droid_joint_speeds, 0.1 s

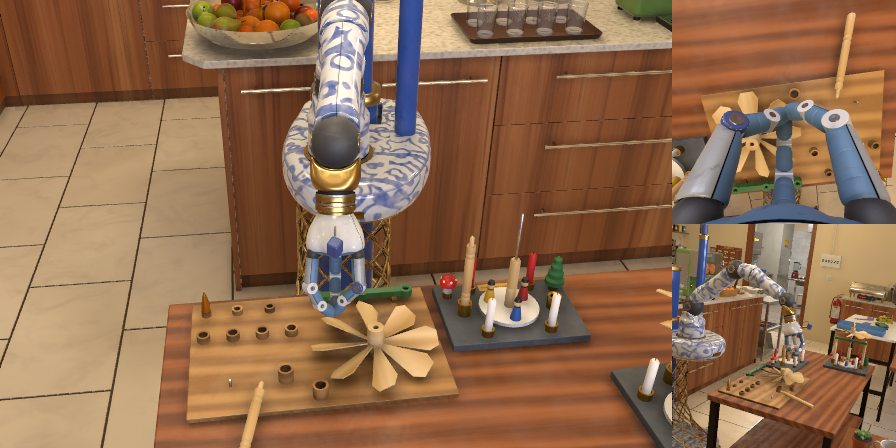R joints -8 42 -7 72 7 45 116, 712 46 181, 36 2 -93, -40 -90 -18, 0, tips 0 -2 142, 8 4 144, -7 5 142. Torso joints 523. Base. Camera 1608 121 901, -84 -7 -53, -8 100 0

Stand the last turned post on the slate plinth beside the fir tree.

[-0.35, -0.39, 0.03, 0.50, -0.10, -0.27, 0.05, 1.00, 0.000, -0.089, 0.070, 0.113, 0.068, 0.100, -0.107, 0.067, 0.094, 0.000, 0.000, 0.000, 0.00]
